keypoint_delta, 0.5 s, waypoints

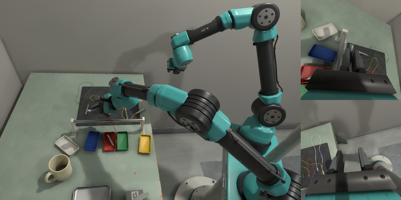R 212 659 917, -4 82 57, 100 1 5, 40. L -180 740 633, -82 57 1, -14 -22 96, 10. Camera 896, 9 71 70, 99 -12 0

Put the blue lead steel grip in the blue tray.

R500500500 L438526381526485585500475607
